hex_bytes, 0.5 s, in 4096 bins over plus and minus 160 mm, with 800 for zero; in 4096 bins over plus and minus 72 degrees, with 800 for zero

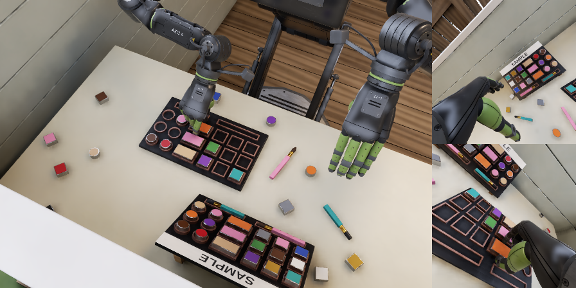R -43 935 635, -4 100 1, -43 -1 -90, 19, tips 14 24 124, 15 71 125, 6 45 63, -10 42 56, -22 42 51. L 249 672 411, 0 100 0, 45 0 89, 96, tips 15 12 123, 21 -106 124, 4 -106 125, -13 -107 122, -28 -104 102. Base. Camera 965, 0 85 52, 100 0 0

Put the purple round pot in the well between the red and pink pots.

7FD7EA74A800800800CCF7FF7EF8008008008008007F38418028058297F87FC825800800800800800800000800800800800800800800800800800800800800800800800800800
